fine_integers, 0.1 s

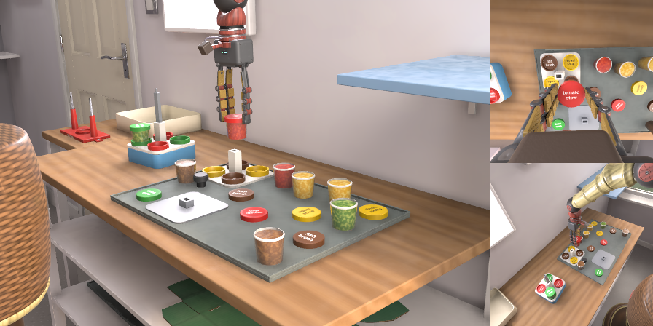R 665 -106 981, 0 -1 -100, 2 -100 1, 57. Base. Camera -173 -1149 1259, 61 74 -29, 76 -64 -4
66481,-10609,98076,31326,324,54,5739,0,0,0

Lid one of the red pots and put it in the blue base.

67766,-4782,98094,31437,422,87,4861,-1,5,2
